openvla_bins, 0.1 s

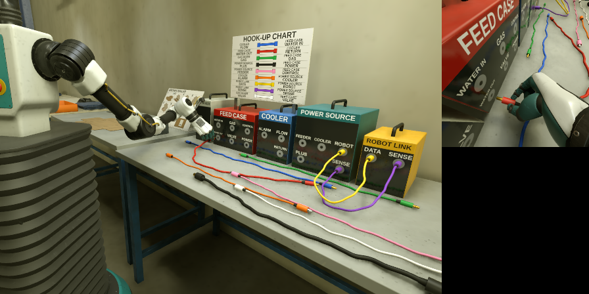R -57 -46 1338, 23 66 72, 70 40 -59, 3, tips 17 34 124, 17 58 126, 6 46 62, -10 44 55, -22 42 50. Base. Camera 377, 3 -96 -28

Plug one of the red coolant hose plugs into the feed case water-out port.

131 127 131 127 125 129 0 128 128 128 128 128 128 128 128 128 128 128 128 128 128 128 128 128 128
